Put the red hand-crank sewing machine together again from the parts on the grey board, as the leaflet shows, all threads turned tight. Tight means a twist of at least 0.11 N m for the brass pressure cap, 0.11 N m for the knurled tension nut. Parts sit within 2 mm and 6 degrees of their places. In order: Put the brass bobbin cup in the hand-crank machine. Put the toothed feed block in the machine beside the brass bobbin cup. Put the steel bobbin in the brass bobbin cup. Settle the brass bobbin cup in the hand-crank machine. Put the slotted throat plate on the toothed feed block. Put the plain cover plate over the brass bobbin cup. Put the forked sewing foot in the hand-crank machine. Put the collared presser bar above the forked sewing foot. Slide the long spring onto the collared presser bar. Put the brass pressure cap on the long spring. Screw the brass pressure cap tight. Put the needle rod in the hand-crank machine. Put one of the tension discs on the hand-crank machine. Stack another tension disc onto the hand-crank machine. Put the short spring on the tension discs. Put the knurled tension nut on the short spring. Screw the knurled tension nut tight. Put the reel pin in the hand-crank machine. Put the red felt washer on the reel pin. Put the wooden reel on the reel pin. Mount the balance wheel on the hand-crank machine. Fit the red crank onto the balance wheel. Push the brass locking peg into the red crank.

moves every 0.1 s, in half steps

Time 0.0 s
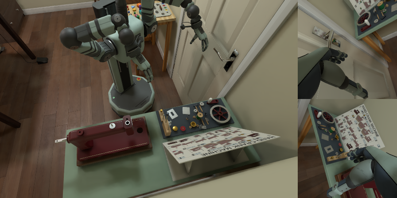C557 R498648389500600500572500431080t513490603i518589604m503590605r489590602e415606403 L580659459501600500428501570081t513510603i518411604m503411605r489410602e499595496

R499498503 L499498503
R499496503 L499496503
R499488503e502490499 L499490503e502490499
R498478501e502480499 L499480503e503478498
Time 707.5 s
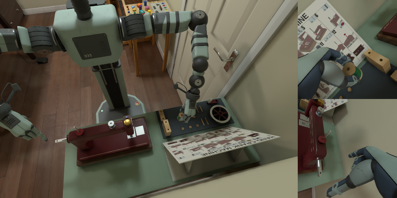C557 R401632303500600501583500444061t513490603i513590604m505537562r492534555e327578360 L544675342475597498494500600024t512481604i520445605m506444606r492465547e559601431

L421434483
L420436484
L418434482498500501500
L420436484
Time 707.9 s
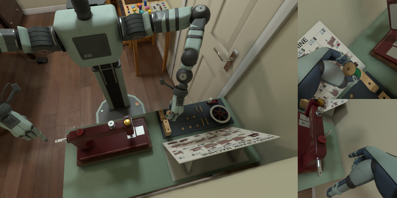C557 R401633303500600501583500444061t513490603i513590604m505537562r492534555e328578360 L526661337475597498493500600024t512481604i520445605m506444606r492465547e558592425

L420436484
L420436484
L417438483
L417440483
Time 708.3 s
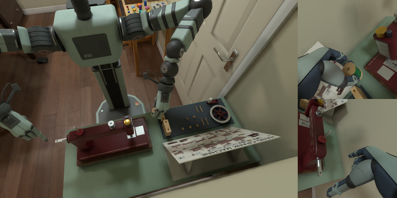C557 R401633303500600501583500444061t513490603i513590604m505537562r492534555e328578360 L508647333475597498493501600024t512481604i520445605m506444606r492465547e552577415

L417444483e456440448
L414448483498498501500e450444447
L412454479e442444445
L411460478e433448443
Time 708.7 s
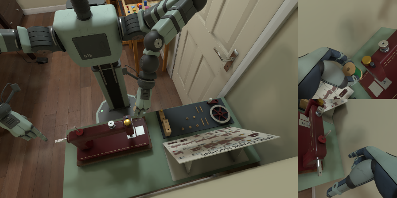C557 R401632303500600501583500444061t513490603i513590604m505537562r492534555e327578360 L489636328475597497492501600024t512481604i520445605m506444606r492465547e541563404

L408470477e428456442
L404476475e421462442
L403480473e418470442
L405484472e417480444
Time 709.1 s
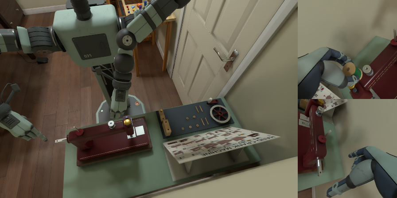C557 R400633303500600501583500444061t513490603i513590604m505537562r492534555e327578360 L467630322475597497492501600024t512481604i520445605m506444606r492465547e523554391

L405488472
L407492473t502487497m499507497r500499500
L407492473
L414494476
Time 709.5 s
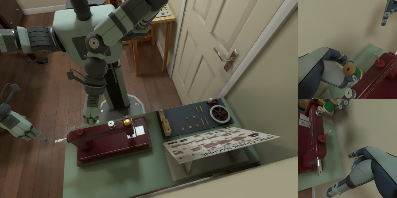C557 R400633303500600501583500444061t513490603i513590604m505537562r492534555e327578360 L446628315475597497492501600024t513481604i520445605m505444605r492464547e504551381

L428494478
L443496483
L456496488
L472498494
